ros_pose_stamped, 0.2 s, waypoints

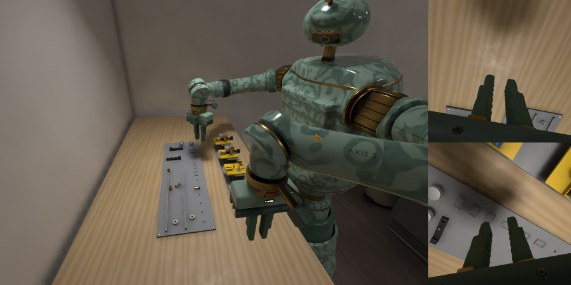R 488 -175 99, -1 0 -100, -70 72 1, 22. L 430 365 147, 0 0 -100, 100 0 0, 16. Base. Camera 567 620 495, -16 -87 -47, -99 17 1
right_pose: {position: {x: 0.4875, y: -0.1747, z: 0.0994}, orientation: {x: 0.376, y: -0.927, z: -0.004, w: 0.005}}
right_gripper: {position: 0.0223}
left_pose: {position: {x: 0.4299, y: 0.3652, z: 0.1467}, orientation: {x: -0.708, y: -0.707, z: 0.000, w: 0.001}}
left_gripper: {position: 0.0159}
base: {forward: 0.0000, left: 0.0000, turn_left: 0.000}

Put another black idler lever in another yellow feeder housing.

right_pose: {position: {x: 0.5388, y: -0.2040, z: 0.0989}, orientation: {x: 0.239, y: -0.971, z: 0.000, w: 0.000}}
left_pose: {position: {x: 0.4298, y: 0.3652, z: 0.1464}, orientation: {x: -0.712, y: -0.702, z: 0.000, w: 0.001}}
base: {forward: -0.0001, left: 0.0000, turn_left: 0.000}
